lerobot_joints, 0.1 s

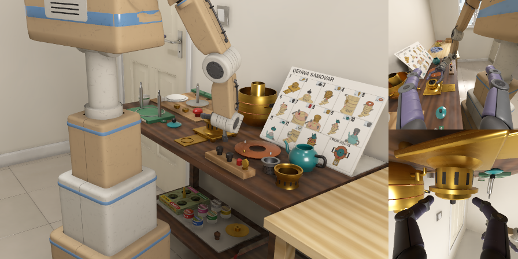R joints 20 28 -95 42 49 33 -22, 395 -197 869, 68 70 -21, -72 69 0, 78, tips 0 -47 146, 0 47 147. L joints 53 40 -62 81 -65 51 111, 327 94 1144, -33 -93 -15, -94 34 1, 126, tips 0 75 146, 0 -74 147. Torso joints 678. Base. Camera -952 -1074 1392, 76 55 -34, 59 -81 1
{"right_j1.pos": 20.0, "right_j2.pos": 28.5, "right_j3.pos": -95.0, "right_j4.pos": 41.6, "right_j5.pos": 49.3, "right_j6.pos": 33.2, "right_j7.pos": -22.5, "right_grip.pos": 62, "right_thumb_x.pos": 0.0, "right_thumb_y.pos": -47.4, "right_thumb_z.pos": 146.0, "right_index_x.pos": 0.0, "right_index_y.pos": 46.9, "right_index_z.pos": 146.6, "left_j1.pos": 53.1, "left_j2.pos": 39.6, "left_j3.pos": -62.0, "left_j4.pos": 81.2, "left_j5.pos": -64.6, "left_j6.pos": 51.3, "left_j7.pos": 111.0, "left_grip.pos": 100, "left_thumb_x.pos": 0.0, "left_thumb_y.pos": 74.6, "left_thumb_z.pos": 146.0, "left_index_x.pos": 0.0, "left_index_y.pos": -74.1, "left_index_z.pos": 146.5, "t1.pos": 678.2, "forward.pos": 0.0, "left.pos": 0.0, "turn_left.pos": 0.0}

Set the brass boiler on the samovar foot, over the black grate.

{"right_j1.pos": 20.7, "right_j2.pos": 30.2, "right_j3.pos": -96.5, "right_j4.pos": 44.8, "right_j5.pos": 49.7, "right_j6.pos": 31.4, "right_j7.pos": -22.9, "right_grip.pos": 62, "right_thumb_x.pos": 0.0, "right_thumb_y.pos": -47.2, "right_thumb_z.pos": 145.8, "right_index_x.pos": 0.0, "right_index_y.pos": 47.5, "right_index_z.pos": 146.2, "left_j1.pos": 53.1, "left_j2.pos": 39.6, "left_j3.pos": -62.0, "left_j4.pos": 81.2, "left_j5.pos": -64.6, "left_j6.pos": 51.3, "left_j7.pos": 111.0, "left_grip.pos": 100, "left_thumb_x.pos": 0.0, "left_thumb_y.pos": 74.6, "left_thumb_z.pos": 146.0, "left_index_x.pos": 0.0, "left_index_y.pos": -74.1, "left_index_z.pos": 146.5, "t1.pos": 678.2, "forward.pos": 0.0, "left.pos": 0.0, "turn_left.pos": 0.0}
